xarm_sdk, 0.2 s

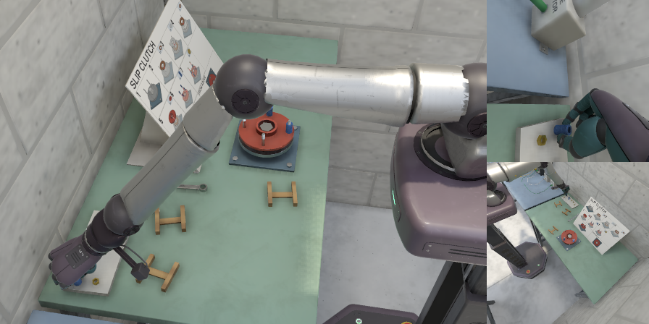R 755 155 894, 33 -27 -91, 64 77 0, 5, tips 14 30 124, 16 57 125, 6 44 71, -10 40 63, -21 40 57. Base. Camera 308 679 1875, 11 -68 -73, -99 -16 0
arm.set_servo_cartesian([754.8, 155.1, 894.1, -180.0, 25.0, 140.5])
arm.set_gripper_position(44)
arm.move_thumb(14.4, 30.4, 124.4)
arm.move_index(15.9, 57.1, 125.3)
arm.move_middle(6.5, 43.6, 71.4)
arm.move_ring(-10.1, 40.5, 63.1)
arm.move_little(-21.0, 39.5, 56.9)
base.move(0.0, 0.0, 0.0)

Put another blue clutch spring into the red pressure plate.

arm.set_servo_cartesian([754.8, 155.1, 894.2, -180.0, 25.0, 140.5])
arm.set_gripper_position(0)
arm.move_thumb(15.3, 38.2, 122.5)
arm.move_index(16.7, 50.1, 122.8)
arm.move_middle(6.5, 43.7, 67.4)
arm.move_ring(-10.0, 40.5, 59.6)
arm.move_little(-21.0, 39.7, 54.3)
base.move(-0.1, -0.1, 0.0)
